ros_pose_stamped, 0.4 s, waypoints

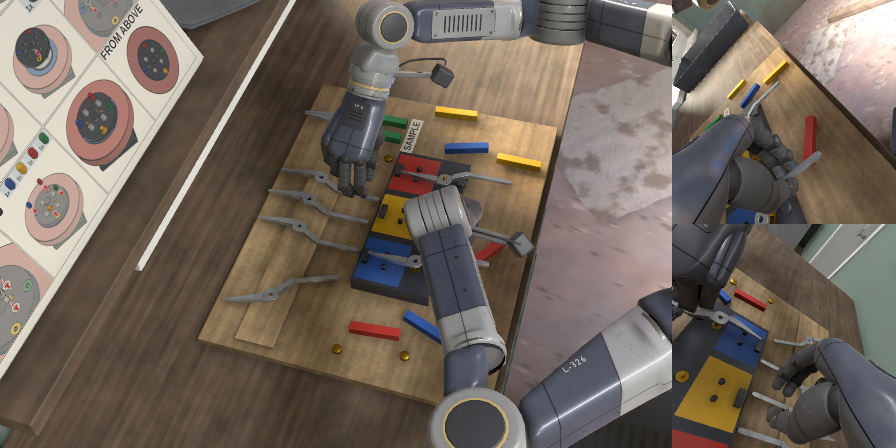R 564 -42 95, -1 0 -100, 14 99 0, 18, tips 15 30 124, 24 63 125, 6 63 126, -10 40 66, -22 39 60. L 401 28 63, 6 0 -100, 4 100 1, 2, tips 15 -37 124, 23 -54 125, 6 -53 126, -10 -42 56, -22 -42 51. Base. Camera 267 815 1094, 24 -59 -77, -95 -32 -5
right_pose: {position: {x: 0.5638, y: -0.0423, z: 0.0953}, orientation: {x: -0.071, y: -0.997, z: 0.001, w: 0.002}}
right_gripper: {position: 0.0181}
right_thumb: {thumb_x: 0.0153, thumb_y: 0.0301, thumb_z: 0.1245}
right_index: {index_x: 0.0236, index_y: 0.0631, index_z: 0.1252}
right_middle: {middle_x: 0.0062, middle_y: 0.0634, middle_z: 0.1255}
right_ring: {ring_x: -0.0097, ring_y: 0.0401, ring_z: 0.0660}
right_little: {little_x: -0.0215, little_y: 0.0390, little_z: 0.0600}
left_pose: {position: {x: 0.4012, y: 0.0285, z: 0.0625}, orientation: {x: 0.020, y: 0.999, z: 0.003, w: 0.028}}
left_gripper: {position: 0.0018}
left_thumb: {thumb_x: 0.0152, thumb_y: -0.0371, thumb_z: 0.1242}
left_index: {index_x: 0.0235, index_y: -0.0544, index_z: 0.1251}
left_middle: {middle_x: 0.0058, middle_y: -0.0534, middle_z: 0.1258}
left_ring: {ring_x: -0.0100, ring_y: -0.0420, ring_z: 0.0563}
left_little: {little_x: -0.0218, little_y: -0.0418, little_z: 0.0513}
base: {forward: 0.0000, left: 0.0000, turn_left: 0.000}

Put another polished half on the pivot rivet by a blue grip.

right_pose: {position: {x: 0.5938, y: 0.0292, z: 0.0733}, orientation: {x: -0.007, y: -1.000, z: -0.001, w: 0.001}}
right_gripper: {position: 0.0183}
right_thumb: {thumb_x: 0.0154, thumb_y: 0.0298, thumb_z: 0.1245}
right_index: {index_x: 0.0237, index_y: 0.0632, index_z: 0.1252}
right_middle: {middle_x: 0.0061, middle_y: 0.0632, middle_z: 0.1248}
right_ring: {ring_x: -0.0096, ring_y: 0.0402, ring_z: 0.0654}
right_little: {little_x: -0.0213, little_y: 0.0390, little_z: 0.0602}
left_pose: {position: {x: 0.4011, y: 0.0290, z: 0.0622}, orientation: {x: 0.020, y: 0.999, z: 0.002, w: 0.028}}
left_gripper: {position: 0.0000}
left_thumb: {thumb_x: 0.0165, thumb_y: -0.0550, thumb_z: 0.1180}
left_index: {index_x: 0.0217, index_y: -0.0461, index_z: 0.1219}
left_middle: {middle_x: 0.0056, middle_y: -0.0438, middle_z: 0.1206}
left_ring: {ring_x: -0.0103, ring_y: -0.0418, ring_z: 0.0563}
left_little: {little_x: -0.0211, little_y: -0.0409, little_z: 0.0519}
base: {forward: 0.0000, left: 0.0001, turn_left: 0.000}
